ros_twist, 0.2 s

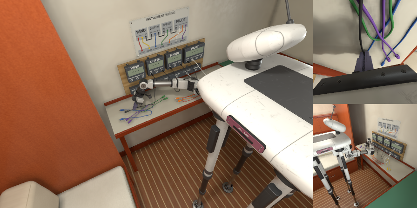R 759 384 818, 2 50 -87, -100 6 2, 3. Base. Camera -188 524 1705, 69 -24 -68, -42 -90 -11

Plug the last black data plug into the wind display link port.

twist: {linear: {x: -0.014, y: 0.003, z: 0.055}, angular: {x: -0.02, y: -0.01, z: 0.10}}
gripper: {position: 0.004}
cmd_vel: {linear: {x: 0.000, y: 0.000}, angular: {z: 0.00}}
